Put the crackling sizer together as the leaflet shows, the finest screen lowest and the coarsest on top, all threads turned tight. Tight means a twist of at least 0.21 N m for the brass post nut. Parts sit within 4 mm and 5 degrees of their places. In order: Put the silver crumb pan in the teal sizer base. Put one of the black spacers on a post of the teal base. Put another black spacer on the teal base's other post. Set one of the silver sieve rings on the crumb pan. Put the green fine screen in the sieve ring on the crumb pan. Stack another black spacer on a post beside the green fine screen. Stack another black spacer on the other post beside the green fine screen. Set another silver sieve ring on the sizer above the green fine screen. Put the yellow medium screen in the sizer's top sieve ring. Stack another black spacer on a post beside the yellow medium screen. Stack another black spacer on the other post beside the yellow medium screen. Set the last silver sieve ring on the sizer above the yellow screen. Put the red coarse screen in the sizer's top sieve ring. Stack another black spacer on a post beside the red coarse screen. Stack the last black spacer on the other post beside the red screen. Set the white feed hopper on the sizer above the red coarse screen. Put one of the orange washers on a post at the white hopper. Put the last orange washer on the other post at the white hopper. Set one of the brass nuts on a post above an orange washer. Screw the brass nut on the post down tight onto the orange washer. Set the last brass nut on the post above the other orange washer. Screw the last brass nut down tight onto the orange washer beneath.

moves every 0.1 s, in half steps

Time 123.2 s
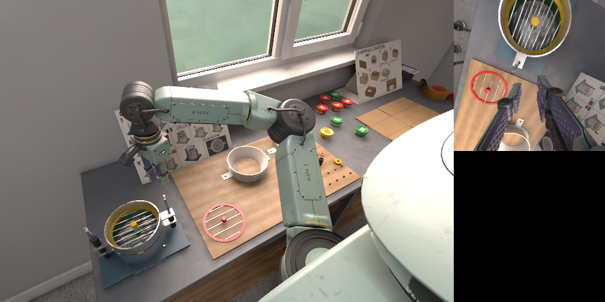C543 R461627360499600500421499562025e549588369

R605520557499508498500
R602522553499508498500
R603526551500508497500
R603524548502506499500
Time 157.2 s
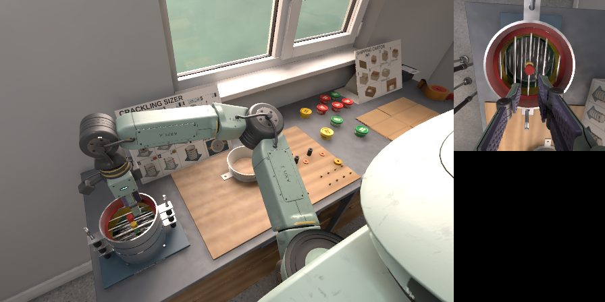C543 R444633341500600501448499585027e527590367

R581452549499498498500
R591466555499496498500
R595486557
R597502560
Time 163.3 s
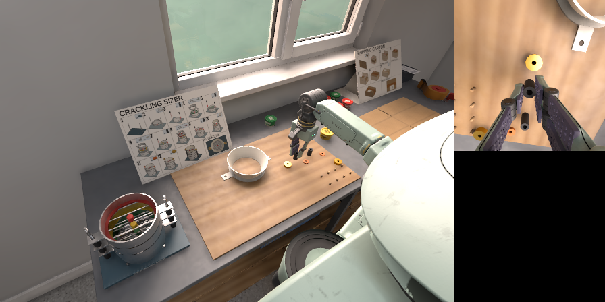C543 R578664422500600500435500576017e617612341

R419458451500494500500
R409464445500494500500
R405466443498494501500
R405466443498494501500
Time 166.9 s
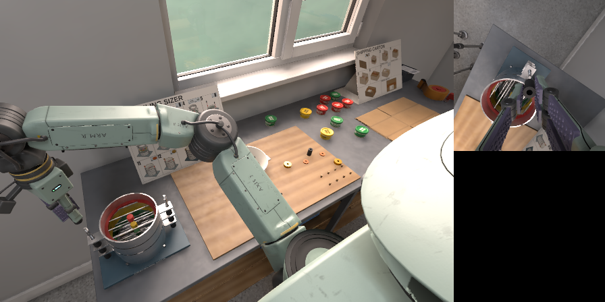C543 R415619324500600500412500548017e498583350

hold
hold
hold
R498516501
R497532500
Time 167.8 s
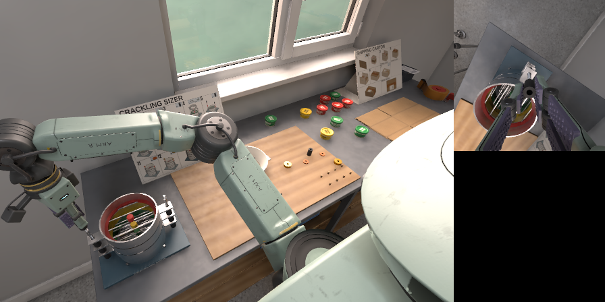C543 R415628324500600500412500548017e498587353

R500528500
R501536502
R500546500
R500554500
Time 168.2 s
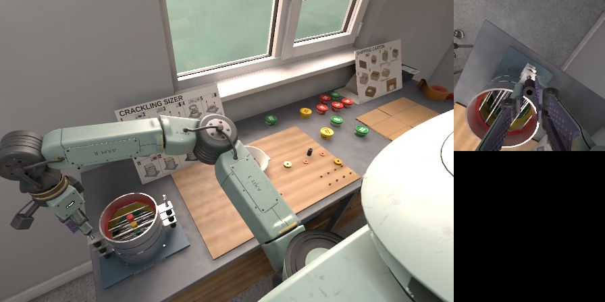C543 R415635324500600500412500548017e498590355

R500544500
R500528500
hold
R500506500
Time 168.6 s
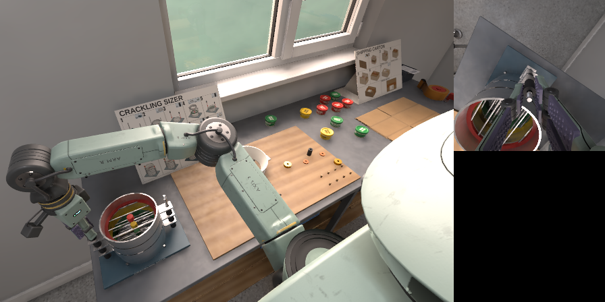C543 R415642324500600500412500548017e499593356

hold
hold
R500500500500500500510
R500500500500500500508
hold
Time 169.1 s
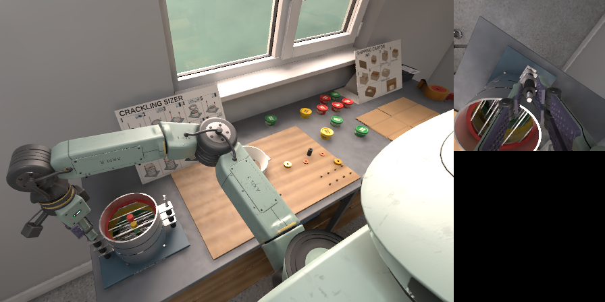C543 R415642324500600500412500548025e499593356

hold
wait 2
R500490500
R500472500
R504452502
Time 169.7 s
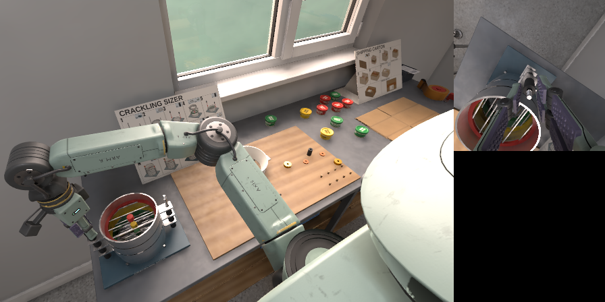C543 R415641324500600500412500548025e499592356

R509438506500504500500
R529440518500506500500
R555456534500506500500
R578472547500506500500
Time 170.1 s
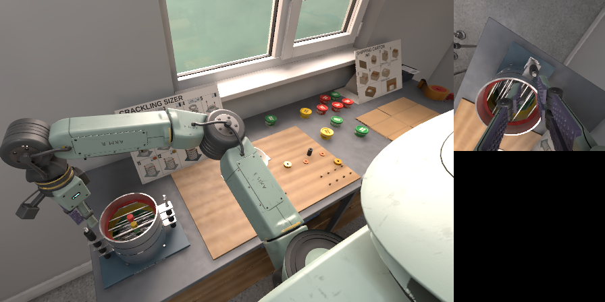C543 R421628328499600500414499551025e505586357

R591486555500508500500
R596494558500508497500
R598498561500508497500
R597500560499506498500
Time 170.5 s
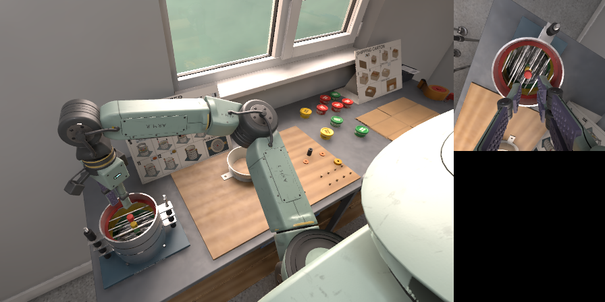C543 R438626338499600500416499555025e525585365

R600502560499508498500
R600504560499508498500
R596508558500506497500
R596512558500506497500
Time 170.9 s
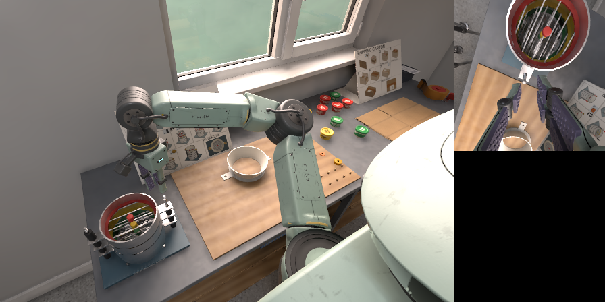C543 R461627352499600500420499559025e547588369

R597516560499508498500
R595520561499508498500
R594522559499508498500
R593522555502508499500e595510477
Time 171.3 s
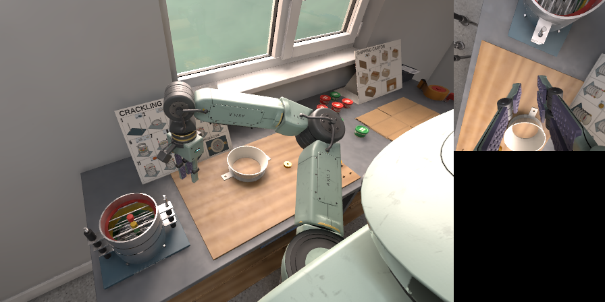C543 R481631365499600500423500564025e568594368

R595524557502508499500e595496464
R596524558500506497500e588506464
R597524560499506498500e580520467
R593524558500508500500e576510461
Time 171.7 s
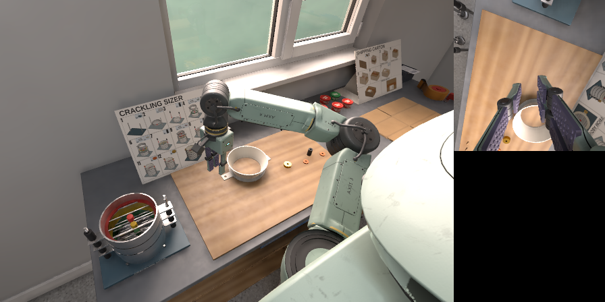C543 R501635377500600500426500568025e588596361

R596526558500508500500e574498452
R596524558502508499500e565506457
R596524558502508499500e555520464
R593524558500508500500e549526469
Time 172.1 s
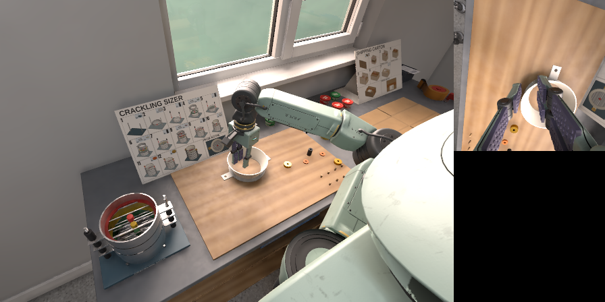C543 R519640388500600500430500571025e602599352

R596524558499506498500e545520466
R596524558500506497500e538494461
R596524558502508499500e532490463
R596522558502508499500
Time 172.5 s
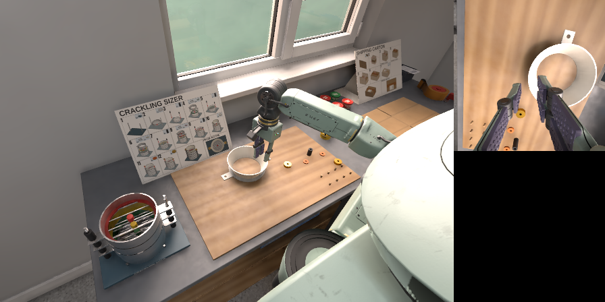C543 R541646401500600500434500575025e610600345

R596524558500508500500
R594526559502508499500
R594524559502508499500
R593524558502506499500
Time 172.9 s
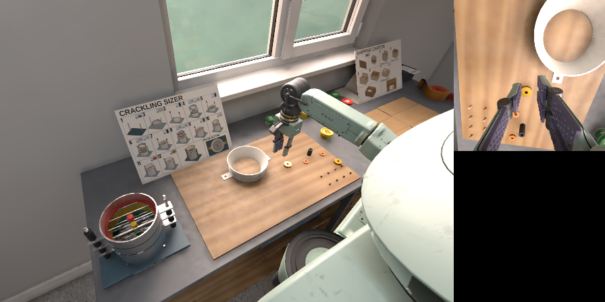C543 R559650412500600499438500579025e614604342

R596524558502508499500
R593524558502508499500
R593524558502506499500
R591524559502506499500
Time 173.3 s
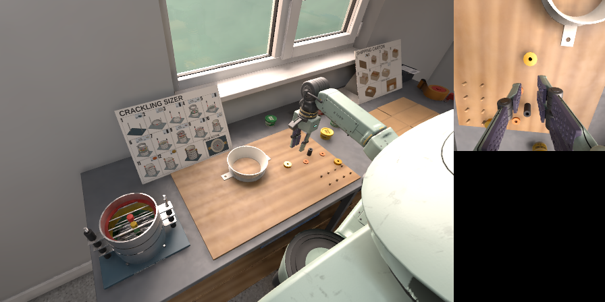C543 R582656426500600499443500582025e614608343

R587522557502508499500
R573518548502506499500
R554514535502504499500
R530508520
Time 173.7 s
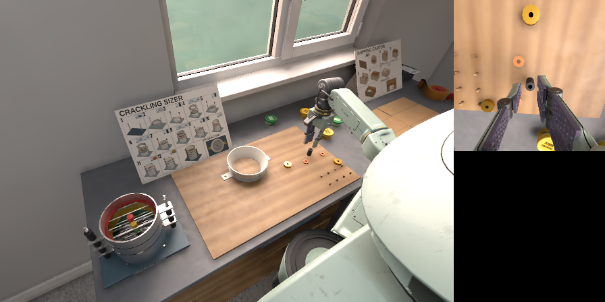C543 R598660435499600499446501584025e611610347

R512502509
hold
hold
hold
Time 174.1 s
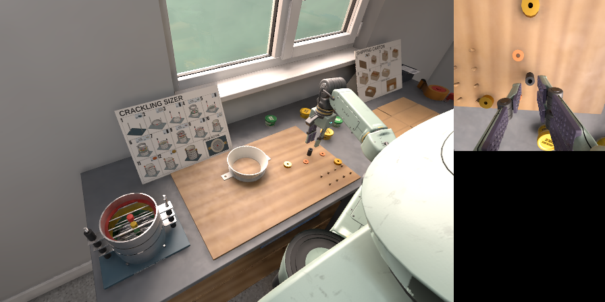C543 R599661437500600500446500584025e611610348

hold
R500514503500502500503
R500528503
R498542501
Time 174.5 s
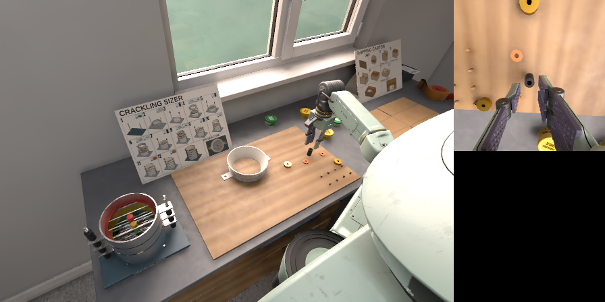C543 R599664437500600500447500585028e611612348

R500544500502500499500
R500540500
R500532500
hold
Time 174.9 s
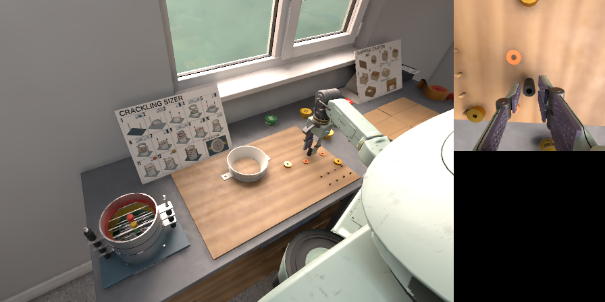C543 R599672437501600500447500585028e612616347

R500506500
R500500500
hold
R500500500500500500485
hold
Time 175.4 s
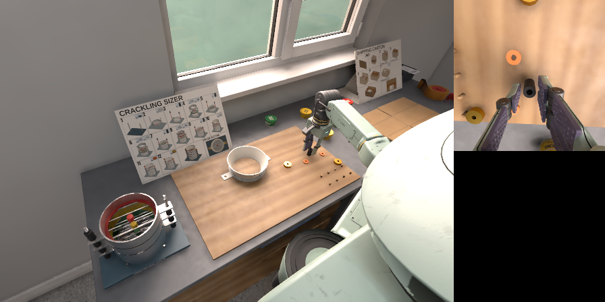C543 R599672437501600500447500585025e612616347

hold
hold
R500500500500500500493
hold
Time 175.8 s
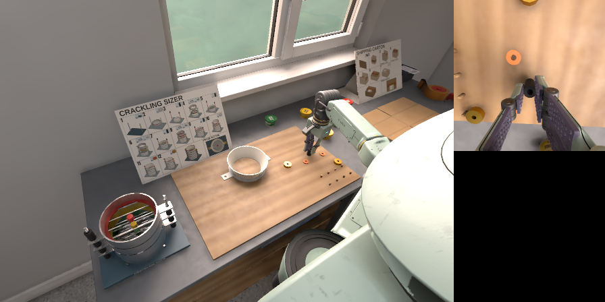C543 R599672437501600500447500585017e612616347

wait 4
R500498500
R500482500
R496468498
R480464487
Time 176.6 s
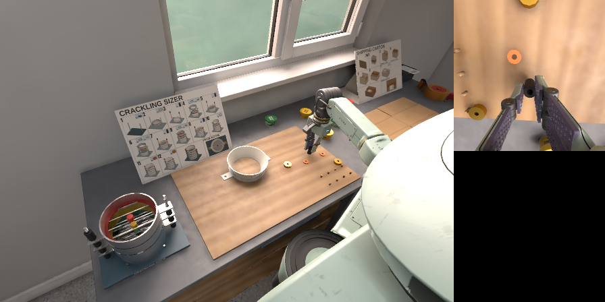C543 R599669437501600500447500585017e612614347

R461470474
R436470461
R417466449
R407466442
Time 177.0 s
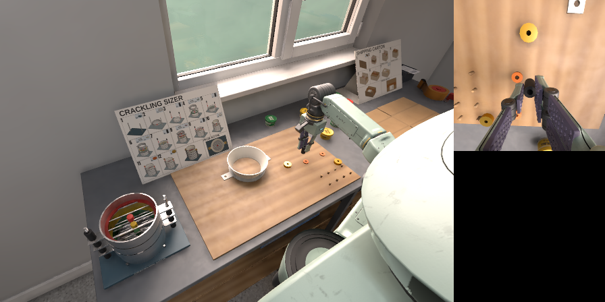C543 R587662429501600501447500585017e615610343

R405466439
R405468439
R406468441
R405468439
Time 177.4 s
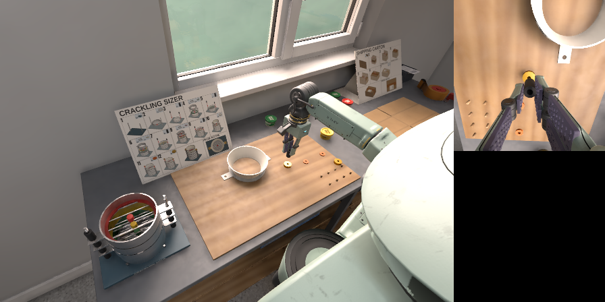C543 R567655417501600501447500585017e615605341

R402468439
R402466439
R402466439
R403468440
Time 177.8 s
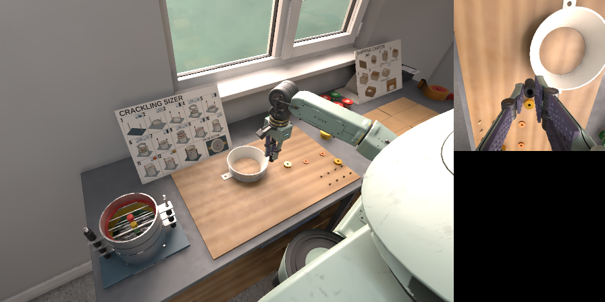C543 R547648404501600501447500585017e612600343

R404468442
R402468439
R402466439
R403468440
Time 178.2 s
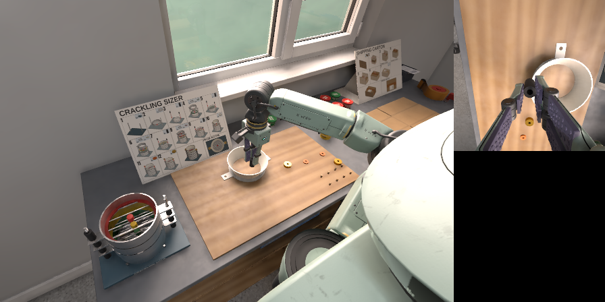C543 R527642391501600501447500585017e605594348

R403468440
R402466439
R403466440
R404468442e431494541
